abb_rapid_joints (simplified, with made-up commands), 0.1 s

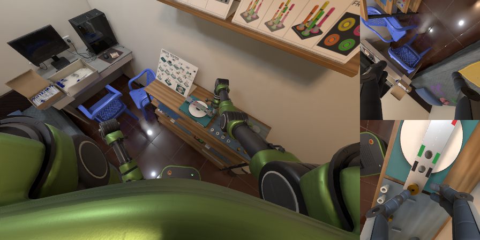R joints 0 40 39 3 -116 4, 622 -217 143, 5 1 -100, 100 -7 5, 38, tips 0 -28 145, 12 27 146, -12 28 146. L joints 35 -18 124 -26 -106 -32, 327 461 215, 42 39 -82, -90 5 -44, 126, tips 0 75 145, 12 -74 147, -12 -74 147. Torso joints 816. Base. Camera 97 5 981, 44 4 -90, 8 -100 0
T_ROB_R: MoveAbsJ [0.3,40.1,38.5,3.1,-115.6,4.2], v10, fine, tool0;
T_ROB_R: g_MoveTo 38.4;
T_ROB_R: Set_thumb [0.0,-28.0,145.4];
T_ROB_R: Set_index [11.5,27.3,146.2];
T_ROB_R: Set_middle [-11.5,27.6,146.5];
T_ROB_L: MoveAbsJ [35.2,-17.7,124.1,-25.5,-105.8,-32.2], v10, fine, tool0;
T_ROB_L: g_MoveTo 126.1;
T_ROB_L: Set_thumb [0.0,75.2,145.4];
T_ROB_L: Set_index [11.5,-74.0,146.6];
T_ROB_L: Set_middle [-11.5,-74.0,146.6];
Set_torso [815.8];
Set_base [0.0,0.0,0.0];

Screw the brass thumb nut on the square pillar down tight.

T_ROB_R: MoveAbsJ [-3.4,37.5,43.2,-18.7,-113.4,-31.2], v1000, fine, tool0;
T_ROB_R: g_MoveTo 38.8;
T_ROB_R: Set_thumb [0.0,-28.3,145.5];
T_ROB_R: Set_index [11.5,27.6,146.3];
T_ROB_R: Set_middle [-11.5,27.4,146.5];
T_ROB_L: Set_index [11.5,-74.1,146.5];
T_ROB_L: Set_middle [-11.5,-74.1,146.5];
Set_base [0.1,0.0,0.0];
